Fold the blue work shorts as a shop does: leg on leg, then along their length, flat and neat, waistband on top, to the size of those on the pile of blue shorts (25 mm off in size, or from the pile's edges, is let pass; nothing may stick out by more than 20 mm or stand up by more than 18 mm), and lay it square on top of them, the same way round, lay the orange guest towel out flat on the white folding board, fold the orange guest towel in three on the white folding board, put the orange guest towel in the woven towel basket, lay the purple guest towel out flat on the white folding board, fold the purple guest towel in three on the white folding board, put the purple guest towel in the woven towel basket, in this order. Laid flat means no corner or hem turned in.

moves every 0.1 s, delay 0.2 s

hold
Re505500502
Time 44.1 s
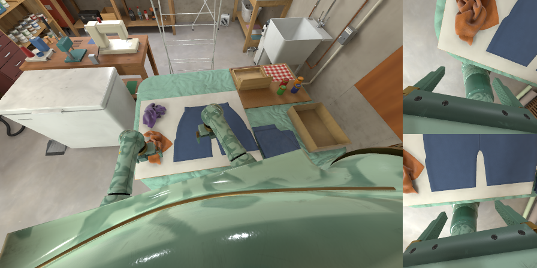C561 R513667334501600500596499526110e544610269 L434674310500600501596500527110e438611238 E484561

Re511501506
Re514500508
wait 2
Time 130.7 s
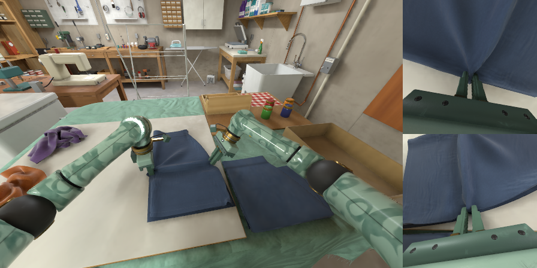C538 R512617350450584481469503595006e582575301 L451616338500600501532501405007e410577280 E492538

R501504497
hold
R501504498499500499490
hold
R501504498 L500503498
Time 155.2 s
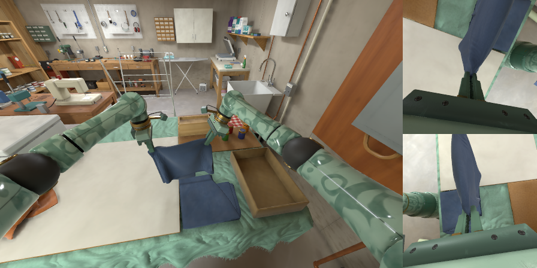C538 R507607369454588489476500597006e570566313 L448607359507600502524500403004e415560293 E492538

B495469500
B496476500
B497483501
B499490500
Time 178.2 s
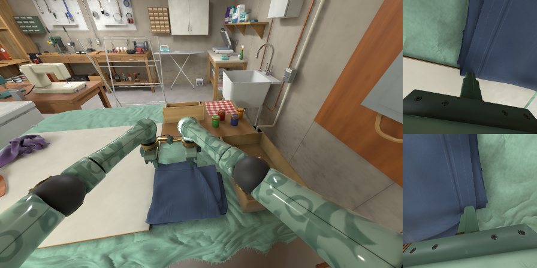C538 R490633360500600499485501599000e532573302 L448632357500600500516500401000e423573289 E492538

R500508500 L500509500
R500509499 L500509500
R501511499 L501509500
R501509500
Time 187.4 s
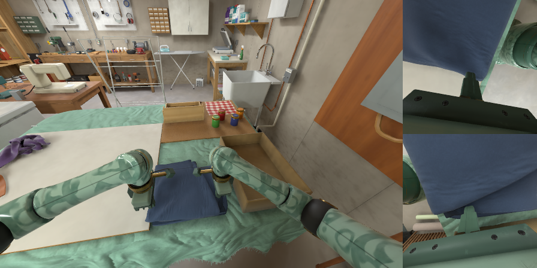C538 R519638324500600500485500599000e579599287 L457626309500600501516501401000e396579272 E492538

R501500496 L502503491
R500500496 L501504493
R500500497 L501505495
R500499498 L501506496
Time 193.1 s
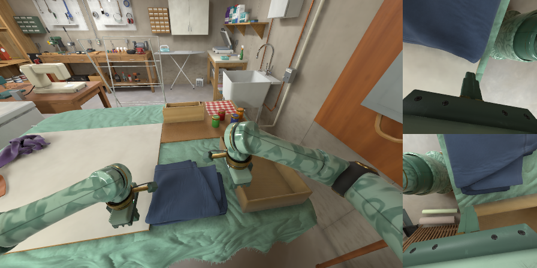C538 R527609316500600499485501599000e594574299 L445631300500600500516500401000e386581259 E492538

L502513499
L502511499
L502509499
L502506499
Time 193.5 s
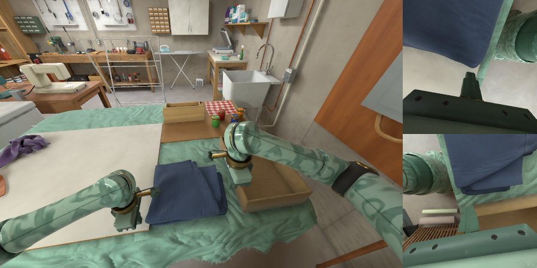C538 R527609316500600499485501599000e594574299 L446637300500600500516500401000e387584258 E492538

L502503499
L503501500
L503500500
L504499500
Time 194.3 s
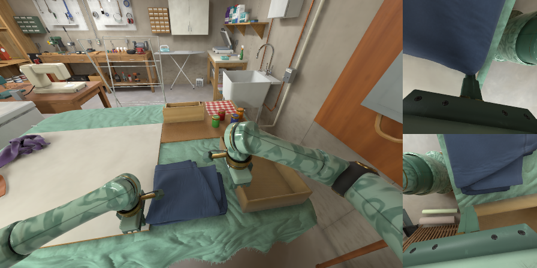C538 R527609316500600499485501599000e594574299 L449640300500600500516500401000e389586258 E492538

L505499501
L506500501
L507500500
L507499501
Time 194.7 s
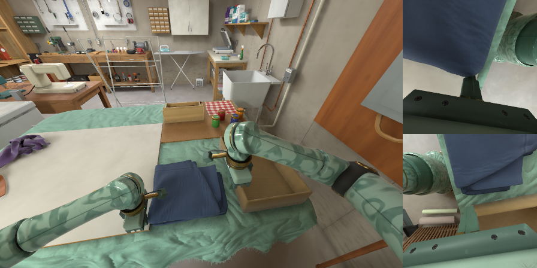C538 R527609316500600499485501599000e594574299 L451640300500600500516500401000e391587260 E492538

L507499501
hold
hold
hold
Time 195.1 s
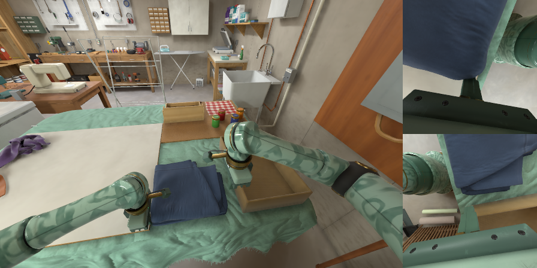C538 R527609316500600499485501599000e594574299 L453640301500600500516500401000e393587262 E492538

L498499499
L494499499
L492499498
L491499498500500500510
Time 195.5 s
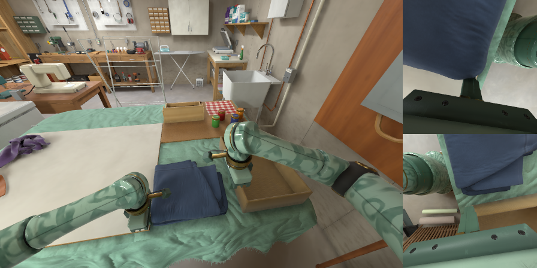C538 R527609316500600499485501599000e594574299 L453640301500600500516500401000e393587262 E492538

L491498499500500500506
L491495499
L489490499500500500504
L488486500500500500512
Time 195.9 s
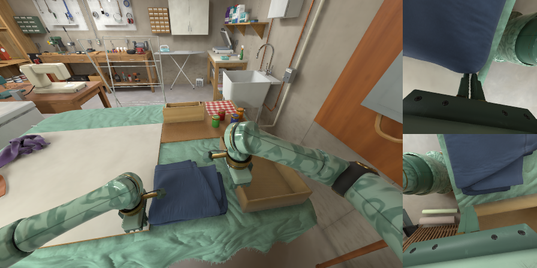C538 R527609316500600499485501599000e594574299 L449640300500600500516500401002e390586260 E492538

L489482501
L488479501500500500506e492489499
L488479502
L488480503500500500505
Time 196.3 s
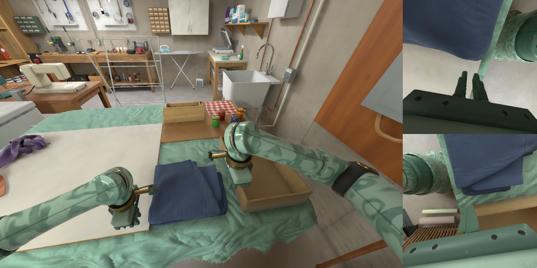C538 R527609316500600499485501599000e594574299 L445634300500600500516500401014e386582259 E492538

L488482504500496500500
L488484504500493500505
L488485505500492501500
L488485506499492501505
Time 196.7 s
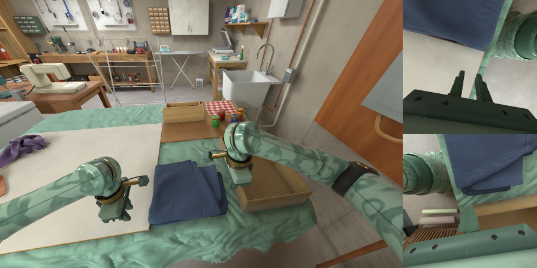C538 R527609316500600499485501599000e594574299 L439624302501600501520501402030e382576258 E492538

L487485508500491500500
L487486509500491500505
L487487509500492500500
L488488509500492500500
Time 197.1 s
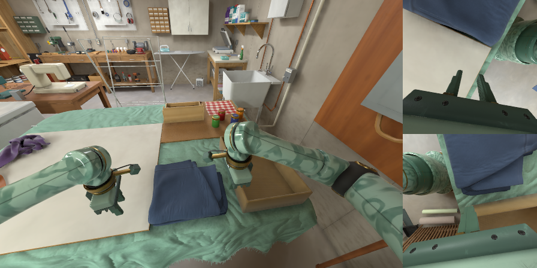C538 R527609316500600499485501599000e594574299 L433618305500600501532500405040e379571258 E492538

L493492506
hold
L500500500500500500500
hold
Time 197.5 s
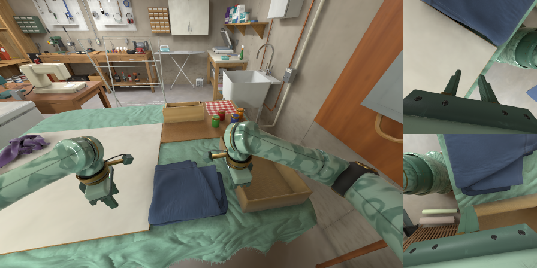C538 R527609316500600499485501599000e594574299 L429614309500600500541500409040e378567258 E492538

hold
B500502500
B500507500
B501512500
B501516500
B502521501
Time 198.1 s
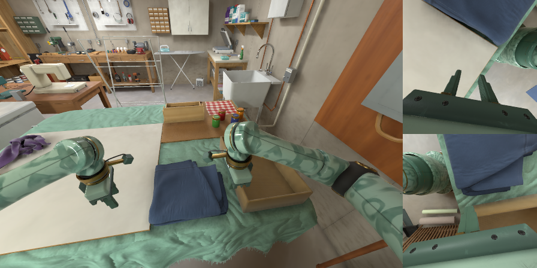C538 R526609316500600499485501599000e593574299 L429614309500600500541500409040e377567258 E492538

B502526501
B502530500
B502533500
B503537501
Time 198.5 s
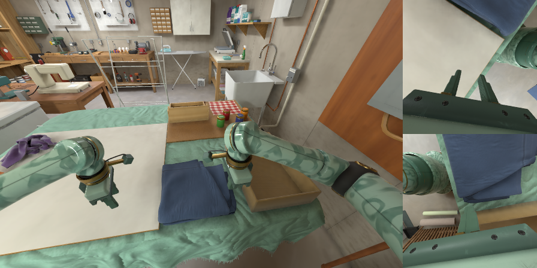C538 R527609316500600499485501599000e593574299 L429614309500600500541500409040e377567258 E492538

B503542501
B503546501
B503549501
B503551501
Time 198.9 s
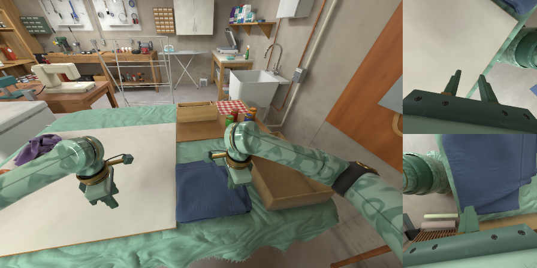C538 R527609316500600499485501599000e594574299 L429614309500600500541500409040e377567258 E492538

B504554501
B504556501
B504558501
B504560502
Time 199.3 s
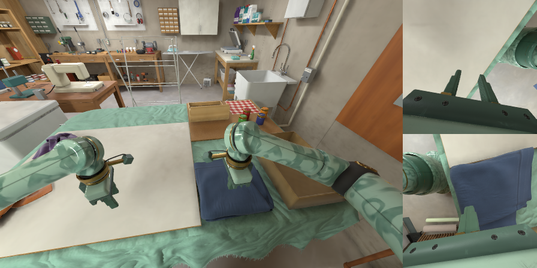C538 R527609316500600499485501599000e591574299 L429614309500600500541500409040e374567258 E492538

B504562502
B504562501
B504563501
B504564501
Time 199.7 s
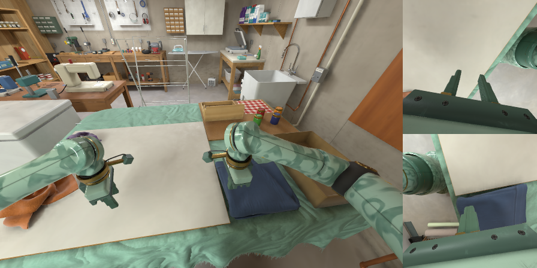C538 R527609316500600499485501599000e590574299 L429614309500600500541500409040e374567258 E492538

B505564501
B505564502
B504563502
B504562501
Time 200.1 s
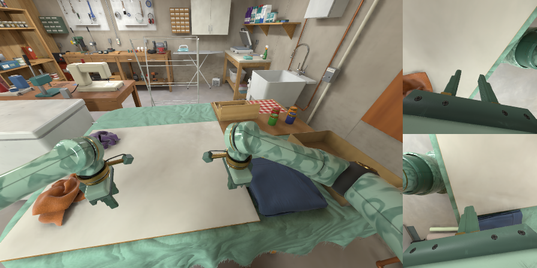C538 R527609316500600500485500599000e594574299 L429614309500600500541500409040e377567258 E492538

B504560501
B504559501
B504557501
B504554501
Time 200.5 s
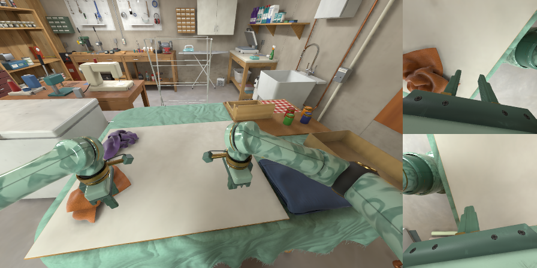C538 R527609316500600499485501599000e594574299 L429614309500600500541500409040e378567258 E492538

B503551501
B503549501
B503545501
B503542501
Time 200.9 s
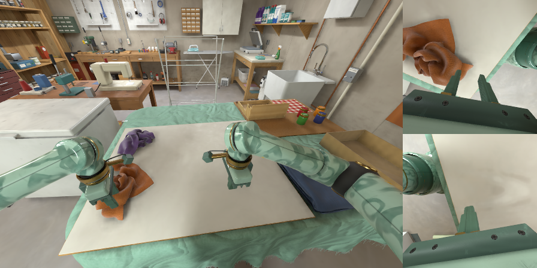C538 R527609316500600499485501599000e591574299 L429614309500600500541500409040e375567258 E492538

B503538501
B502534501
B502529501
B502525500
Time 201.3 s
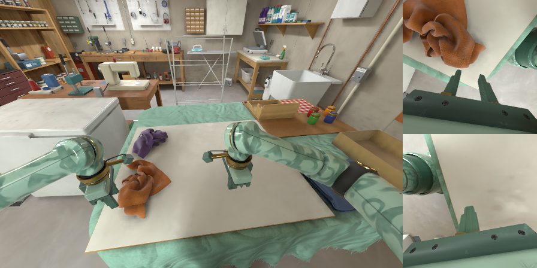C538 R527609316500600499485501599000e594574299 L429614309500600500541500409040e378567258 E492538

B501521500
B501516500
B501512501
B501507500
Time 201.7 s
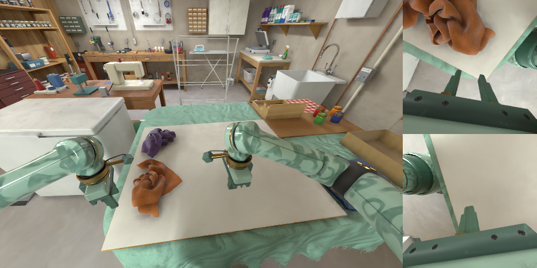C538 R527609316500600499485501599000e594574299 L429614309500600500541500409040e378567258 E492538

hold
hold
hold
hold
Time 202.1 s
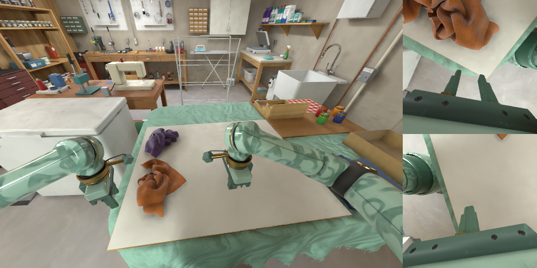C538 R527609316500600499485501599000e594574299 L429614309500600500541500409040e378567258 E492538

hold
E510503
E531508
E554513
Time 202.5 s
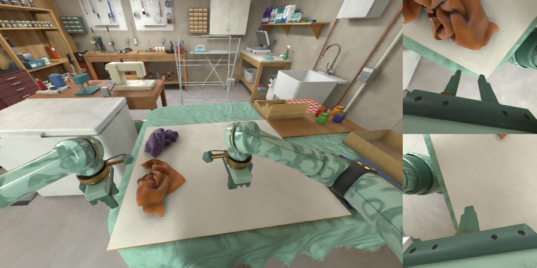C538 R527609316500600499485501599000e594574299 L429614309500600500541500409040e378567258 E492538

E563515
E550512
hold
hold
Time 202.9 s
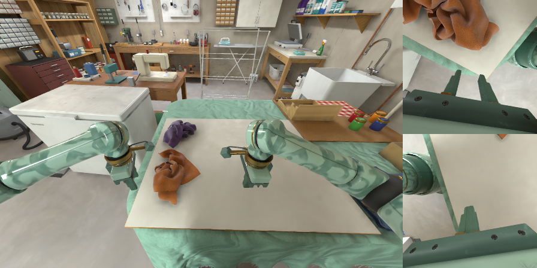C540 R542608310500600499503501600000e605573282 L445613321500600500523500403040e385566281 E502541

hold
hold
hold
hold
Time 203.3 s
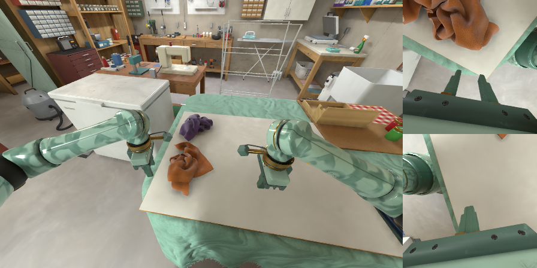C542 R550608306500600499513501599000e610573272 L454613326500600500514500401040e390566292 E508542

R497500502500502500500 L501499503
R494500505500504500510 L501498507500499499503
R493500507501505501507 L501497510500498498500
R492500508501505501508 L502497511
R490500510501506500500 L503497513501498499500
